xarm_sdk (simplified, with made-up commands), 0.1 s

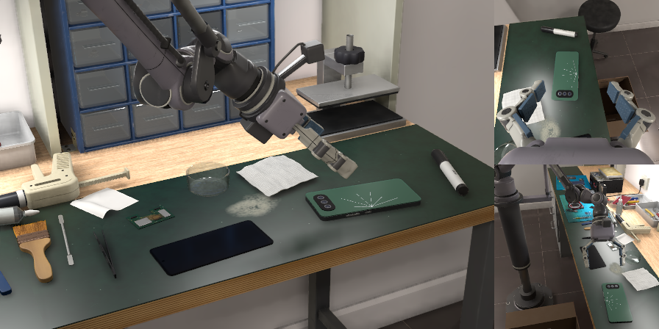R 584 356 107, 73 -9 -68, -14 -99 -3, 106. Camera 93 -441 549, 37 82 -44, 91 -42 -2
arm.set_servo_cartesian([583.6, 355.6, 106.9, -177.6, -47.0, -10.0])
arm.set_gripper_position(849)

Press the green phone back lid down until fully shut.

arm.set_servo_cartesian([580.1, 356.1, 110.6, -177.6, -47.1, -10.0])
arm.set_gripper_position(850)
